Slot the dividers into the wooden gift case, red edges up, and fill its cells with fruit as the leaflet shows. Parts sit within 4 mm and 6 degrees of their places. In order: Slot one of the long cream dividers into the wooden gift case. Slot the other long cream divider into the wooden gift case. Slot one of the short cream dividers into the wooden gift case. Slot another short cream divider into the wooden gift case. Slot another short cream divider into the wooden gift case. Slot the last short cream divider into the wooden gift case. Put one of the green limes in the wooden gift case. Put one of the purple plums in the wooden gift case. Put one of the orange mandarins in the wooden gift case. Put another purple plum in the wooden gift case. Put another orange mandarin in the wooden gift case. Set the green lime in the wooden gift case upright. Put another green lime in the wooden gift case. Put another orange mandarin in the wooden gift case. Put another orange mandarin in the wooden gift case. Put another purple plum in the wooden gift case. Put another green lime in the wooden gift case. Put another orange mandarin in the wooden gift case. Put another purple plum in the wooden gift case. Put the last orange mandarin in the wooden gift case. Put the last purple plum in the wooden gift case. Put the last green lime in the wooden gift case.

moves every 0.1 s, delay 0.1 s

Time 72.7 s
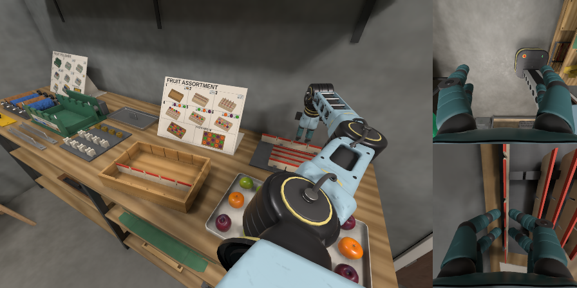C538 R594615417508598518460520410012t519486631i519513631m481513631r481486631e573559332 L397561176500600500546500589112t519566631i519434631m481434631r481566631e450519123 E438538

R501521501
R500514500
hold
R500502499
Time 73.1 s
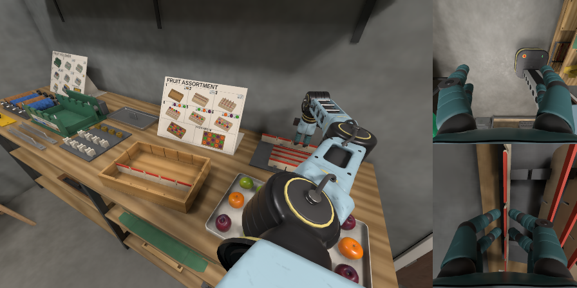C538 R594621418508598518460520410012t519486631i519513631m481513631r481486631e572561333 L397561176500600500546500589112t519566631i519434631m481434631r481566631e450519123 E438538

Rt500505500i500496501m500496501r500506500
hold
Rt500506499i500496500m500496500r500506499
Rt500506500i500494500m500494500r500506500
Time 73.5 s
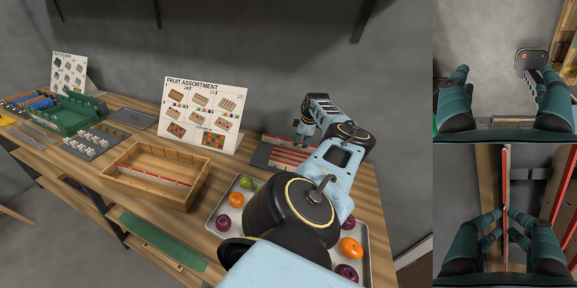C538 R595621417508598518460520410005t519490631i519511631m481511631r481490632e572561333 L397561176500600500546500589112t519566631i519434631m481434631r481566631e450519123 E438538

Rt500505500i500494500m500494500r500505500
Rt500501500i500498499m500498499r500502499
Rt500508495i500486492m500486492r500514492
Rt500516490i500474484m500475484r500526484
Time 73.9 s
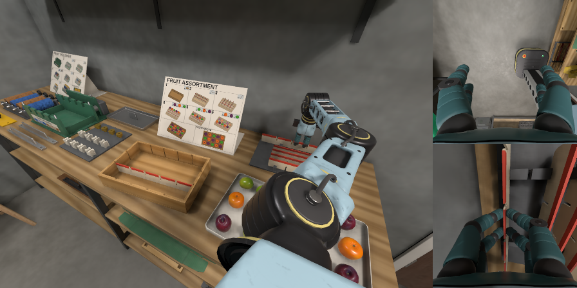C538 R595621417508598518460520410000t519492632i519509632m481509632r481492632e572561333 L397561176500600500546500589112t519566631i519434631m481434631r481566631e450519123 E438538

Rt500521486i500468477m500468477r500532477
Rt500520488i500469479m500469479r500531478
hold
hold
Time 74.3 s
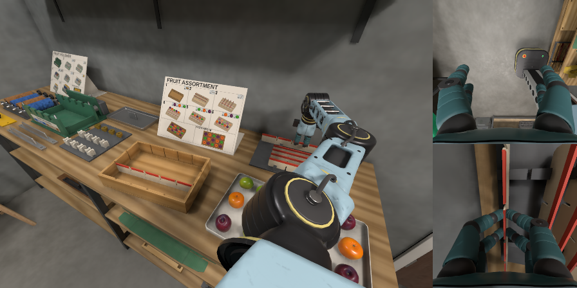C538 R595621417508598518460520410000t519494630i519507630m481507630r481494631e572561333 L397561176500600500546500589112t519566631i519434631m481434631r481566631e450519123 E438538

R500489500
R500478500
R500465500e503490498
R499456498e504490498
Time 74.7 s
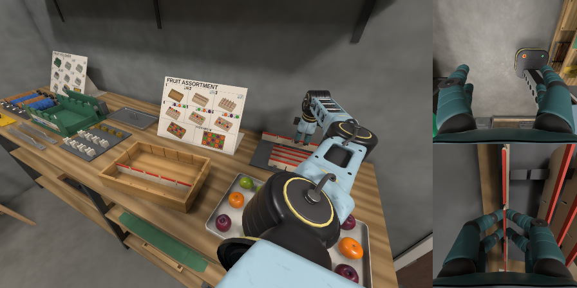C538 R595616417508598518460520410000t519494630i519507630m481507630r481494630e572559333 L397561176500600500546500589112t519566631i519434631m481434631r481566631e450519123 E438538

R493450494
R485449488499500500500
R471459477
R459472466498499501500
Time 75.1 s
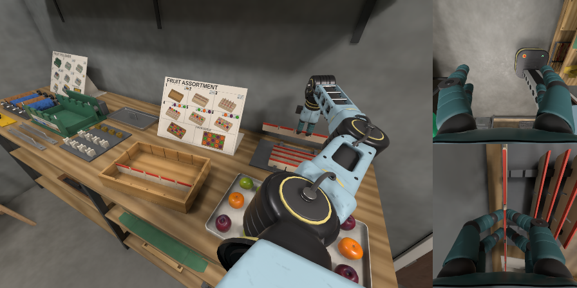C538 R591602415508598518460520410000t519494630i519507630m481507630r481494630e576556330 L397561176500600500546500589112t519566631i519434631m481434631r481566631e450519123 E438538

R449483458497499501500
R444489454497499502500e520509469
R442492453496499502500
R442494453
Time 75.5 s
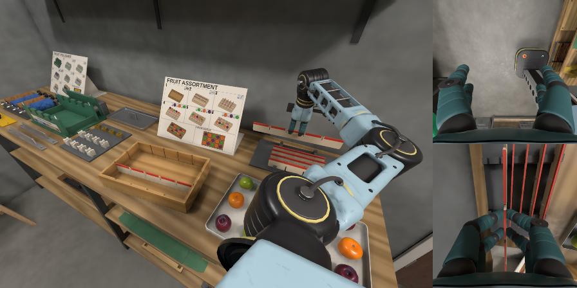C538 R575597402508598517461518410000t519494630i519507630m481507630r481494630e583558319 L397561176500600500546500589112t519566631i519434631m481434631r481566631e450519123 E438538

R442494453496499502500
R441494454496499502500
R440494456496499502500e505494491
R438495458496498502500
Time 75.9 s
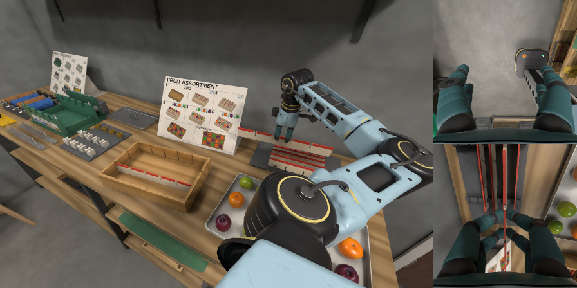C538 R557595389507599514462516409000t519494630i519507630m481507630r481494630e586558314 L397561176500600500546500589112t519566631i519434631m481434631r481566631e450519123 E438538

R436496462496498502500
R433497466496498502500e494486514
R431499472495499502500e490484523
R429500478496499502500e483488531
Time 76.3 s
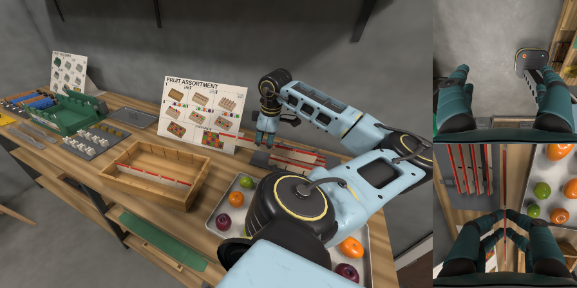C538 R537593378506599511463513408000t519494630i519507630m481507630r481494630e585553317 L397560176500600500546500589112t519566631i519434631m481434631r481566631e450519123 E438538

R428502485496499502500e476493540
R427502491496499502500e469496545
R426504497496499502500e462497548
R426504502496499502500e456498548
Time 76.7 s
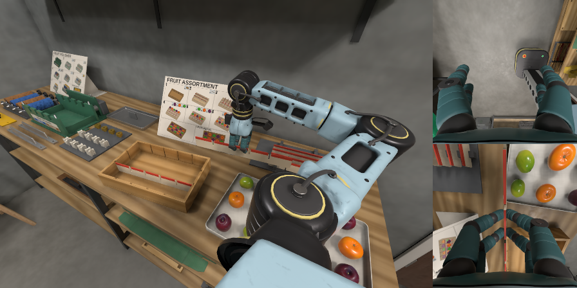C538 R512595375504600507464508407000t519494630i519507630m481507630r481494630e576552330 L397561176500600500546500589112t519566631i519434631m481434631r481566631e451519123 E438538

R427505507497499502500
R428506511498499502500
R428507514498498502500
R428507516498498502500
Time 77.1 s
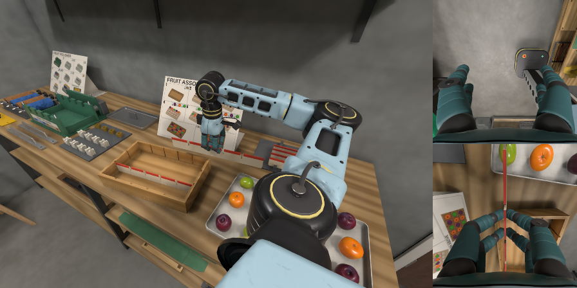C538 R493596377503600504465505407000t519494630i519507630m481507630r481494630e560551344 L397560176500600500546500589112t519566631i519434631m481434631r481566631e451519123 E438538

R428507516498499502500
R428507516498499503500
R429507516
R430508515499499502500
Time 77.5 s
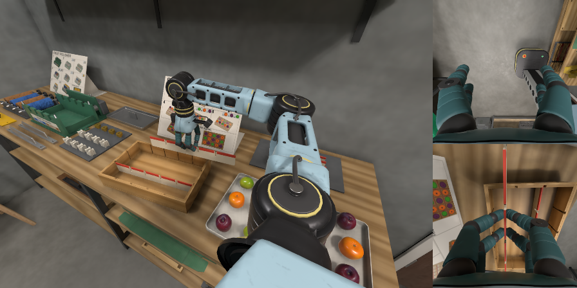C538 R471599383502600501466501406000t519494630i519507630m481507630r481494630e540551352 L397560176500600500546500589112t519566631i519434631m481434631r481566631e451519123 E438538

R435511511e436501508
R443514506500499502500
R454515501
R466514498
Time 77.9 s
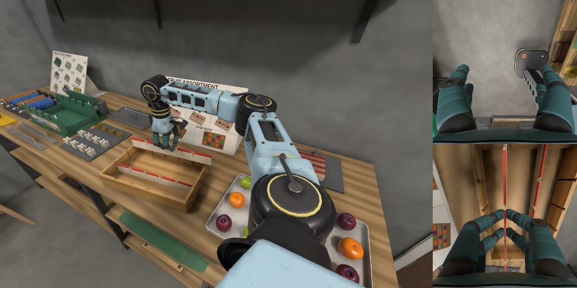C538 R452603385501600499467500406000t519494630i519507630m481507630r481494630e522553354 L398561176500600500546500589112t519566631i519434631m481434631r481566631e451519123 E438538

R479510498501500501500
R489506498
hold
hold
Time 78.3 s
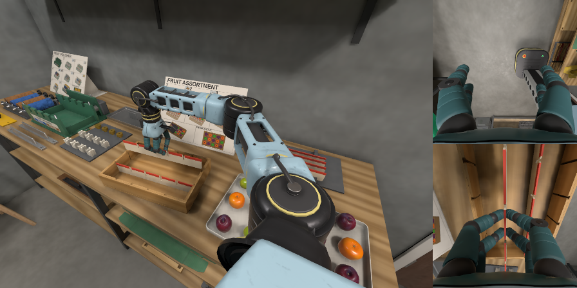C538 R447606385500600500467500406000t519494630i519507630m481507630r481494630e516554354 L398561176500600500546500589112t519566631i519434631m481434631r481566631e451519123 E438538

hold
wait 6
R502499499
hold
hold
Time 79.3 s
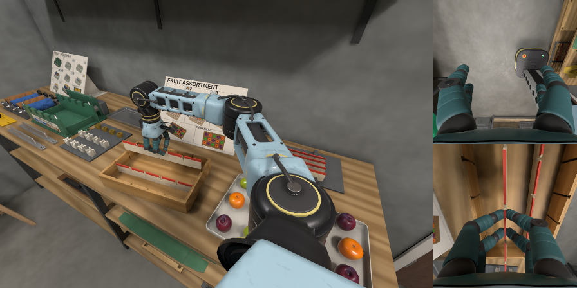C538 R447606385500600500467500406000t519494630i519507630m481507630r481494630e517554354 L398561176500600500546500589112t519566631i519434631m481434631r481566631e451519123 E438538

hold
hold
R501504500501500500500t500518490
R501509500502499499500
R501513500
